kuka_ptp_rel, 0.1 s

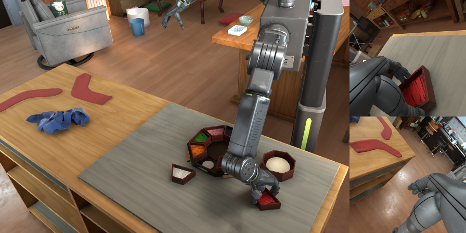R joints 123 26 -112 99 -98 67 -105, 565 -59 1135, 0 0 -100, 100 0 0, 81, tips 13 -10 103, 18 89 104, 3 90 105, -11 90 102, -24 88 86. L joints 10 112 -92 75 -34 70 -21, 8 642 893, 0 0 -100, 68 73 0, 55, tips 12 -5 104, 20 -72 106, 5 -72 105, -9 -34 55, -18 -32 50. Torso joints 741. Base. Camera -20 1296 1681, 34 -73 -59, -93 -36 -9

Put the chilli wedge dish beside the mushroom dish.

L: PTP_REL {A1 -0.03, A2 0.85, A3 0.12, A4 0.61, A5 -0.02, A6 0.23, A7 -0.06}
L: GRIP(37.7)
L: SET_thumb({thumb_x 0.0, thumb_y -4.2, thumb_z -0.5})
L: SET_index({index_x 0.2, index_y 2.4, index_z 0.0})
L: SET_middle({middle_x 0.0, middle_y 2.5, middle_z -0.1})
L: SET_ring({ring_x 0.0, ring_y 0.0, ring_z -1.0})
